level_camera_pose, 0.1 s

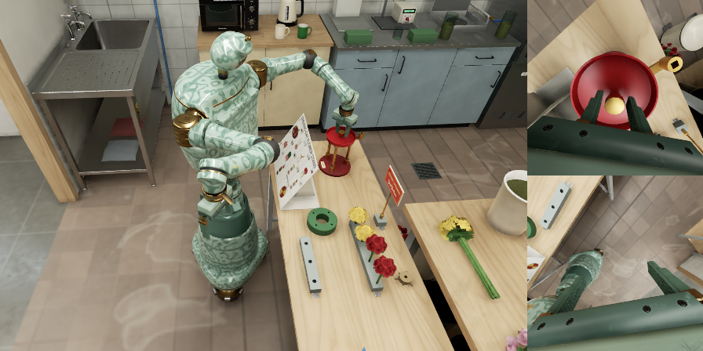R -123 877 696, 0 100 0, -49 0 -87, 110. L 414 1094 1438, 2 100 2, 74 0 -67, 41. Base. Camera 2118, 1 70 72, 100 -2 0
R469719424500600500451500413110 L603773609502600502574500433041 B500500500

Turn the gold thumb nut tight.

L603773609502600502574500432001
